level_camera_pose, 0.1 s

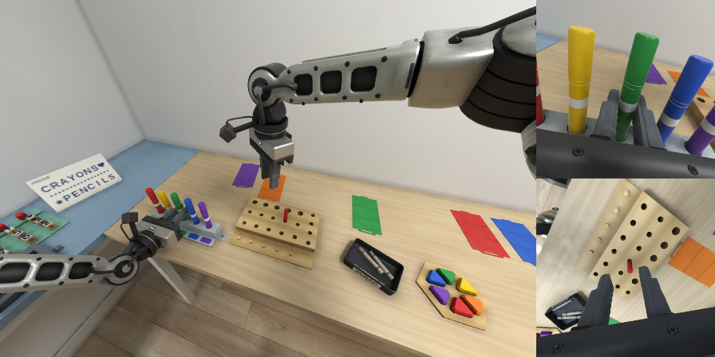R 4 284 336, 0 100 0, -48 0 87, 32. L -268 436 369, 30 13 94, 95 0 -31, 17. Base. Head 5 40. Camera 515, 0 64 76, 100 0 0
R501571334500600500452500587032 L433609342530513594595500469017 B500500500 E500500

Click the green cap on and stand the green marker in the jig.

L433610342530513594595500469000
